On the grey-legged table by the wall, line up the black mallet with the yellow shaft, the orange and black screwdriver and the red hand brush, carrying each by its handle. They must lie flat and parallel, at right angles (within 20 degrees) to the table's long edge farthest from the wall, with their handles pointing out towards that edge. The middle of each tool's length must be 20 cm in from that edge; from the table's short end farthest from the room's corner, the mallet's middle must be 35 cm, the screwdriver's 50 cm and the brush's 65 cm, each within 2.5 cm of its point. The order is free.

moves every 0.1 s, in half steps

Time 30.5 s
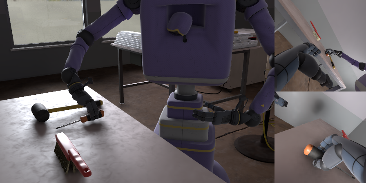C518 R453604499527596494544482412027t517518606i526561607m507561607e435534586 L567601502423486562564490576083t517511604i526408607m507408607e654555525

Rt500499500i500501500m500501500
Rt500497500i500503500m500503500
Rt500496500i500505500m500505500
Rt500488500i500513500m500513500
Ri500511500m500511500
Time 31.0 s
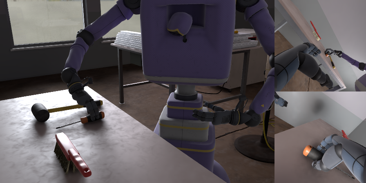C518 R453604499527596494544482412039t517513606i526567607m507567607e435534586 L567601502423486562564490576083t517511604i526408607m507408607e654555525

Rt500493500i500507500m500507500
Rt500499500m500501500
hold
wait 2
R496470503
R492442502
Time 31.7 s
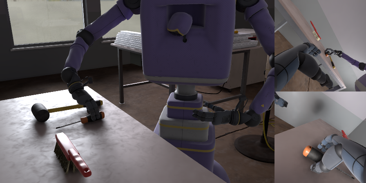C518 R453602499527596494544482412052t517506606i526574607m507574607e434533587 L567601502423486562564490576083t517511604i526408607m507408607e654555525

R492422502
R495416502
R497420501e476452510
R499432502
R501460503
